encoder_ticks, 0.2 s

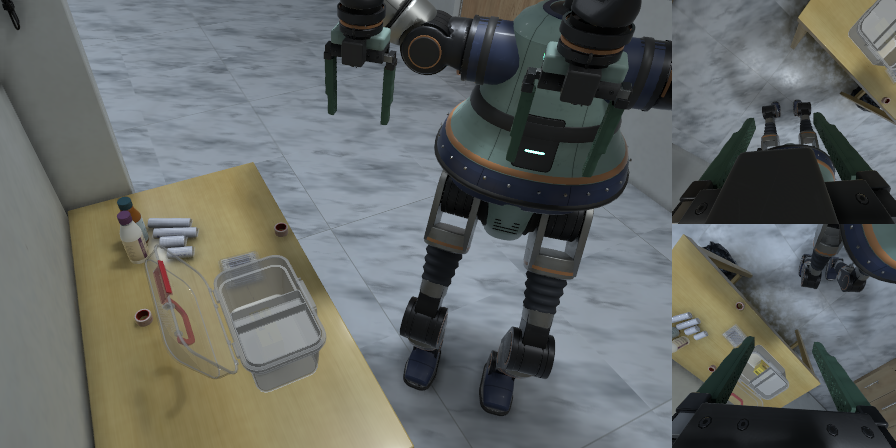R joints 2 124 27 122 -46 93 -139, 286 -295 334, 0 0 -100, 0 100 0, 80. L joints 137 4 -108 67 138 -98 59, 411 -2 400, 0 0 -100, 0 -100 0, 80. Torso joints 335. Camera 991 -70 784, -68 -25 -69, -35 94 0
2070,3461,2357,3436,1523,3103,467,80,3612,2088,817,2808,3623,937,2718,80,335

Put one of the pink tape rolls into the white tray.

2070,3461,2357,3436,1523,3103,467,52,3612,2088,817,2808,3623,937,2718,80,335
